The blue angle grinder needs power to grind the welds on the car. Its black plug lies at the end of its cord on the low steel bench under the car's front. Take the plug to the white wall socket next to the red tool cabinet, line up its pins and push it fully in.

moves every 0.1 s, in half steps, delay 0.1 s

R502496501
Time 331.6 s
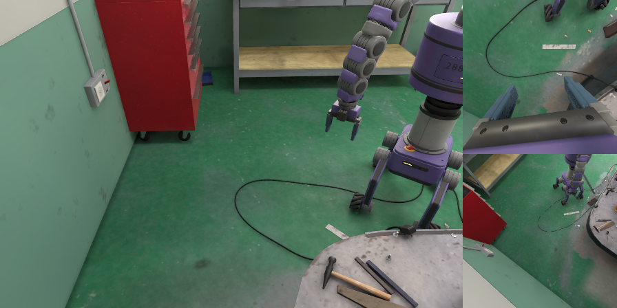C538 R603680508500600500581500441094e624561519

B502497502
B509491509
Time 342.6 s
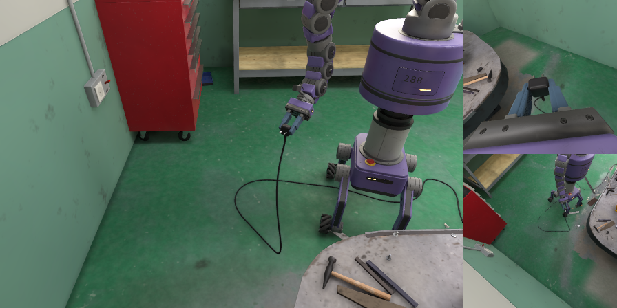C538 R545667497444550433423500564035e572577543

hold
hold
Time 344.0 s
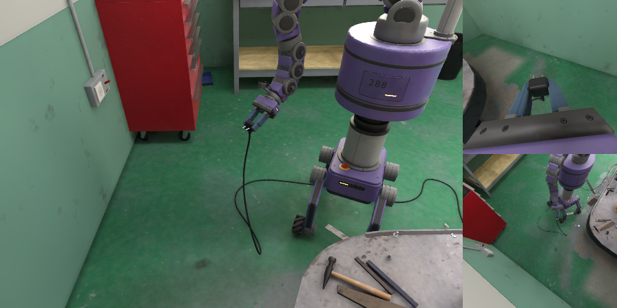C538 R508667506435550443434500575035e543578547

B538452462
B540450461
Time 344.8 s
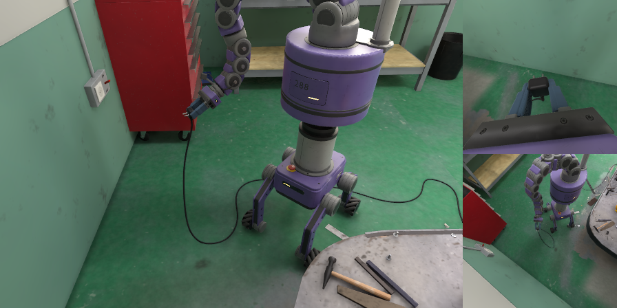C538 R446667534423550461455500589035e492578564

B545443455
B545443455
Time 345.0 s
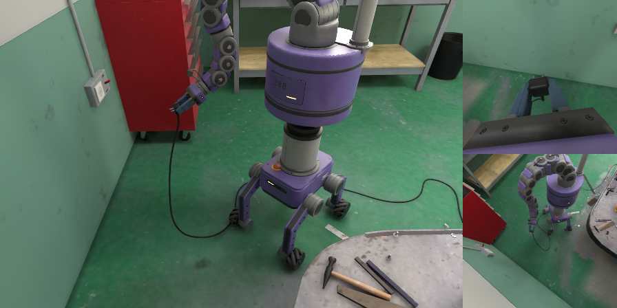C538 R431667544420550466461500592035e479578571

B544445456
B543446457
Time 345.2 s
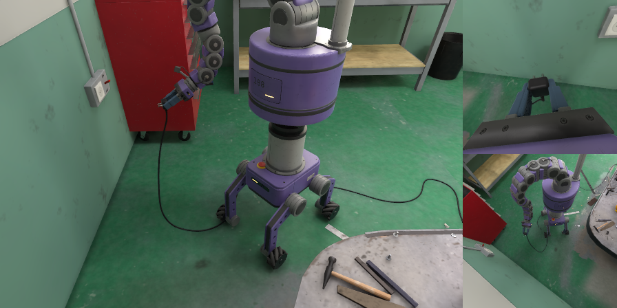C538 R416667555418550472467500595035e466578579

B542448458
B540449459
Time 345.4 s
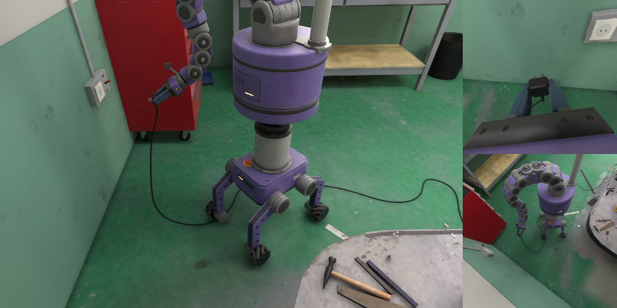C538 R403667567416550477474500597035e454578587

B538452461
B537454464
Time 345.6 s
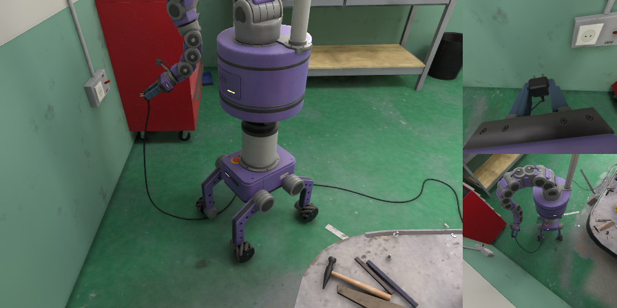C538 R392667579415550483480500598035e444578596

B535457466
B532461468
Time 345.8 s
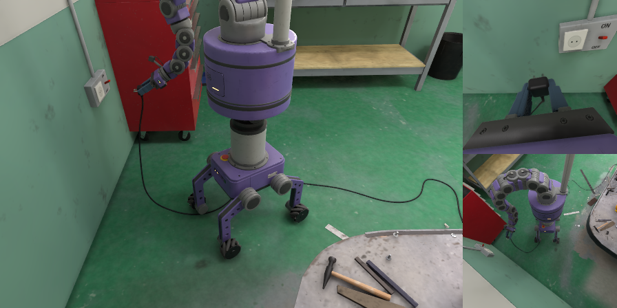C538 R382667590414550487485500599035e435578604

B529465471
B526468474
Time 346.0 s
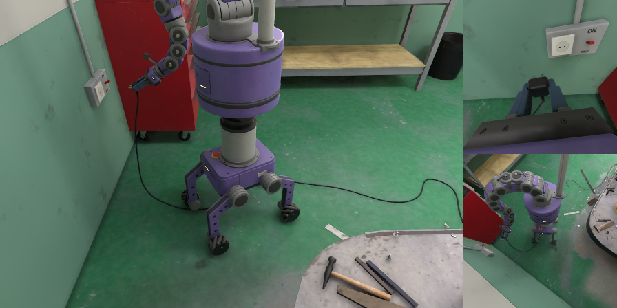C538 R375667600414550491490500599035e427578612

B523472477
B520476480
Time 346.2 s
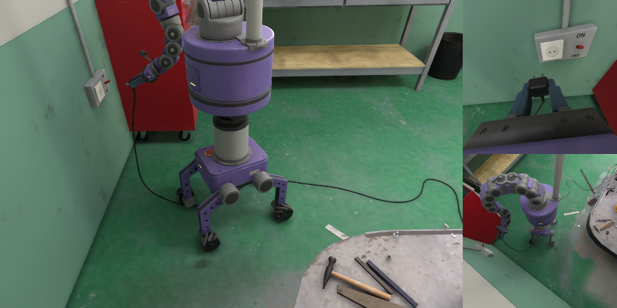C538 R369667608413550495494500600035e422577618

B517480484
B513484488
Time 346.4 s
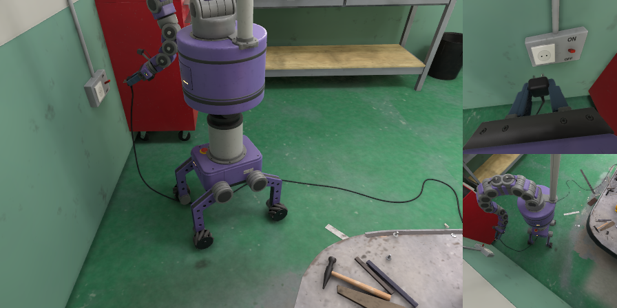C538 R365667614413550497497500600035e417577624

B509489491
B506494494
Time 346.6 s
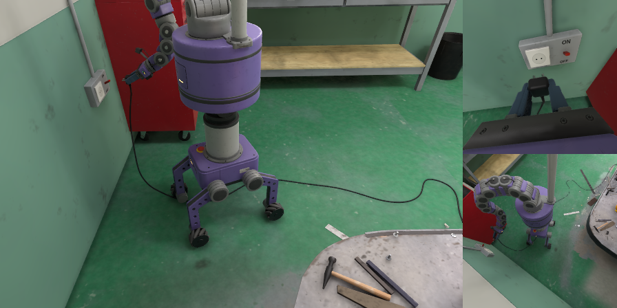C538 R362667618413550499498500600035e414577627

hold
hold
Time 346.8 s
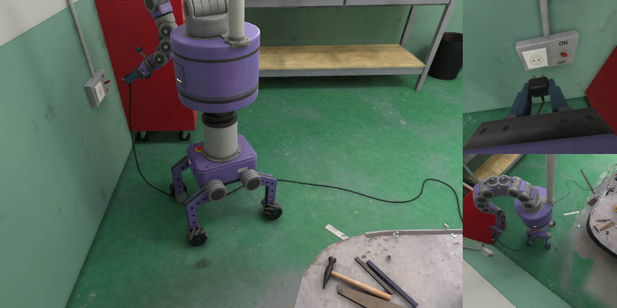C538 R361667620413550499499500600035e413577629

hold
hold
